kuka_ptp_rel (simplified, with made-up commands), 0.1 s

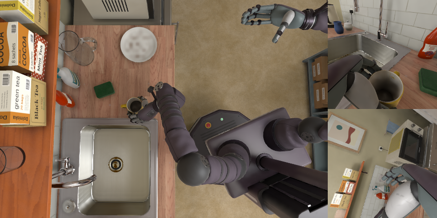R joints -13 -3 -2 101 65 52 19, 499 -18 1352, -15 98 12, 92 19 -34, 114, tips 15 -24 137, 21 109 141, 4 109 141, -13 110 136, -28 111 118. L joints 35 16 23 117 88 -69 0, 491 483 948, 53 36 -77, 56 -83 0, 67, tips 16 -1 140, 21 -82 140, 4 -84 140, -13 -80 136, -28 -81 121. Torso joints 499. Camera 319 402 2048, 9 -4 -100, -40 -92 0

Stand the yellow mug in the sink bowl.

L: GRIP(52.0)
